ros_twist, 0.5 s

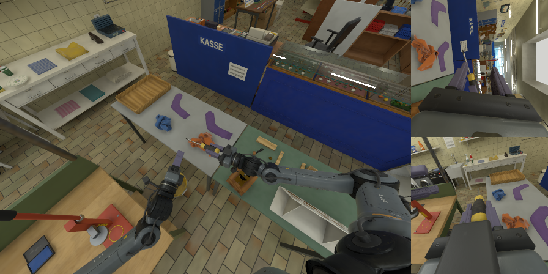R 492 -181 446, 81 55 -20, 56 -83 0, 30. L 492 -25 498, 80 -58 -12, -9 -32 94, 51. Base. Camera 222 -29 1058, 48 -22 -85, -42 -91 0

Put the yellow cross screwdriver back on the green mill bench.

right_twist: {linear: {x: 0.046, y: 0.144, z: 0.053}, angular: {x: 0.70, y: -0.49, z: 0.36}}
right_gripper: {position: 0.000}
left_twist: {linear: {x: 0.000, y: 0.000, z: 0.000}, angular: {x: 0.00, y: 0.00, z: 0.00}}
left_gripper: {position: 0.052}
cmd_vel: {linear: {x: 0.000, y: 0.000}, angular: {z: 0.000}}
